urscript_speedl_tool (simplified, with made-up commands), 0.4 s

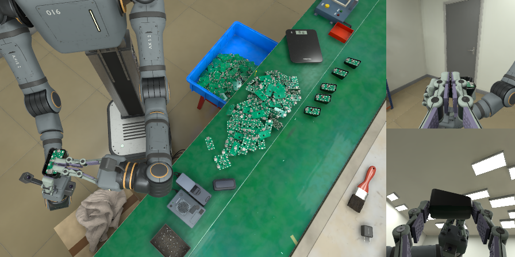R -341 648 159, 35 -91 22, -12 -28 -95, 66. L -301 606 152, -99 -6 13, 13 -2 99, 2. Camera 1135, 1 93 38, 100 -1 0

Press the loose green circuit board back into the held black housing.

right: speedl(in_tool([0.000, 0.000, 0.000, 0.00, 0.00, 0.00]), a=5)
right: rq_move(120)
left: speedl(in_tool([0.001, 0.000, 0.001, -0.02, -0.19, 0.01]), a=5)
left: rq_move(255)
